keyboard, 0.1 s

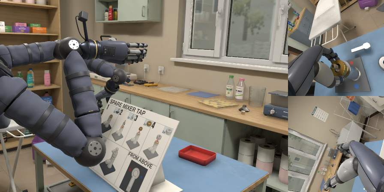R -51 23 991, 38 -10 92, 92 17 -36, 96, tips 15 -12 123, 21 106 124, 4 106 125, -13 107 122, -28 104 102. L -191 372 1300, 0 100 0, 87 0 -50, 43, tips 16 -16 124, 24 -74 126, 6 -74 125, -10 -43 56, -22 -42 51. Base. Camera 527, 1 21 98, 100 -3 0

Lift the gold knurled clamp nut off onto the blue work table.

L> x15
